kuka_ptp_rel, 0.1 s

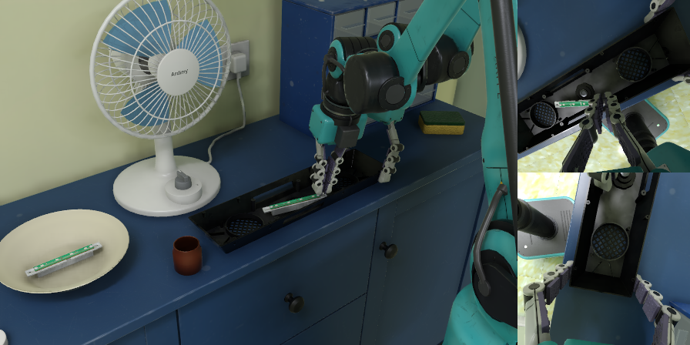R joints 26 28 157 14 92 -97, 406 -289 23, 8 23 -97, 95 -32 0, 100. L joints -42 29 144 -4 80 6, 424 -146 52, 17 -6 -98, -58 -81 -5, 5. Torso joints 114. Camera 37 644 599, 48 -71 -52, -83 -56 0

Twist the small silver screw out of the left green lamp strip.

R: GRIP(95.6)
L: PTP_REL {A1 -0.64, A2 0.55, A3 -0.45, A4 -1.55, A5 1.46, A6 13.39}
L: GRIP(0.0)
